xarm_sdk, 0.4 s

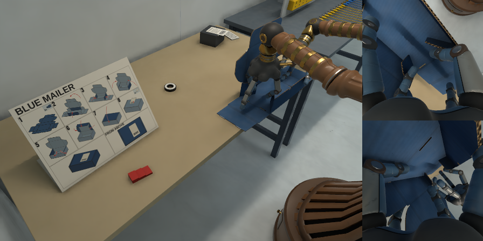R 584 -104 61, -1 84 -54, 1 54 84, 65, tips 0 -55 176, 123 0 171, 0 30 179, -69 0 178. L 567 94 64, 5 -17 -98, -100 1 -5, 47, tips 0 36 178, 123 0 173, 0 -31 176, -123 0 174. Base. Camera 129 984 748, 54 -51 -68, -69 -72 -1
right.set_servo_cartesian([583.6, -103.7, 60.6, 122.9, -0.9, 179.9])
right.set_gripper_position(283)
right.move_thumb(0.0, -54.7, 176.4)
right.move_index(122.6, -0.4, 171.4)
right.move_middle(0.0, 30.0, 178.7)
right.move_ring(-69.0, -0.3, 178.3)
left.set_servo_cartesian([566.8, 93.9, 63.8, -176.9, -9.9, -91.2])
left.set_gripper_position(204)
left.move_thumb(0.0, 35.9, 177.6)
left.move_index(123.1, 0.2, 173.4)
left.move_middle(0.1, -30.6, 176.2)
left.move_ring(-123.1, -0.3, 173.6)
base.move(0.0, 0.0, 0.0)

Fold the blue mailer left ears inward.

right.set_servo_cartesian([580.9, -102.7, 53.6, 122.0, -1.0, 180.4])
right.set_gripper_position(386)
right.move_thumb(0.0, -79.1, 179.2)
right.move_index(120.1, -2.1, 172.7)
right.move_middle(0.0, 29.8, 178.7)
right.move_ring(-59.5, -0.2, 177.5)
left.set_servo_cartesian([549.8, 166.3, 75.1, -166.8, -10.1, -86.1])
left.set_gripper_position(264)
left.move_thumb(0.0, 39.2, 178.8)
left.move_index(145.6, 0.2, 157.3)
left.move_middle(0.1, -39.7, 179.1)
left.move_ring(-146.1, -0.3, 157.6)
base.move(-0.1, 0.1, 0.0)
